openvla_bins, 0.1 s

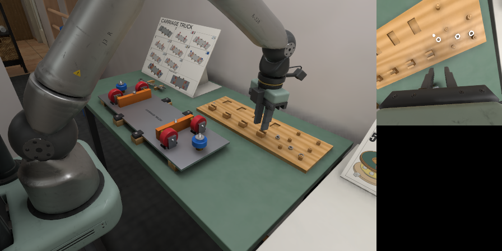R 217 -8 683, -1 84 55, 33 52 -78, 26. Base. Camera 423, 1 -84 -55

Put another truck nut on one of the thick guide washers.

144 134 122 128 116 119 60 128 128 128
